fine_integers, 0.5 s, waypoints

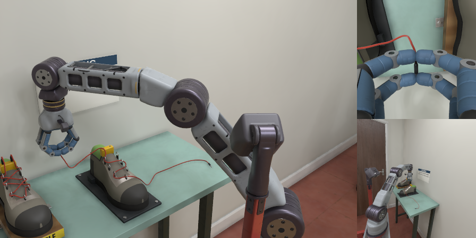R 779 480 156, 5 2 -100, -5 100 1, 0, tips 19 -7 130, 18 6 130, -18 6 132, -18 -7 132. Base. Camera -189 696 697, 76 -51 -41, -55 -84 2
77867,48050,15636,-826,30875,221,0,1897,-659,13043,1842,632,13038,-1842,621,13194,-1842,-746,13191,0,0,0

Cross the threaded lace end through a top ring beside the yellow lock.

77496,46379,3217,-2050,32030,-160,0,1896,-499,12965,1842,396,12906,-1842,113,12876,-1842,-227,12871,18,2,2
